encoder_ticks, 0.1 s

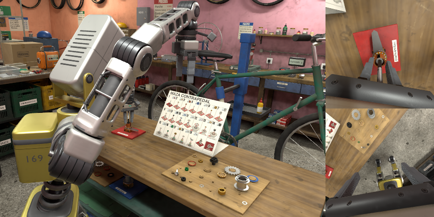R joints 150 -12 -132 39 -15 111 -138, 403 26 497, 0 0 -100, 0 -100 0, 110. L joints 86 88 -98 48 -82 81 -111, 285 717 83, 0 0 -100, -94 -33 0, 32. Torso joints 406. Base. Camera 121 -815 661, 23 92 -31, 97 -23 3
3756,1909,548,2491,1872,3314,477,110,3025,3048,933,2600,1113,2969,788,32,406,0,0,2048

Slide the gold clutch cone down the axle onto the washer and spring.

3757,1910,548,2493,1872,3313,478,110,3041,3054,949,2607,1091,2993,793,32,407,0,0,2048
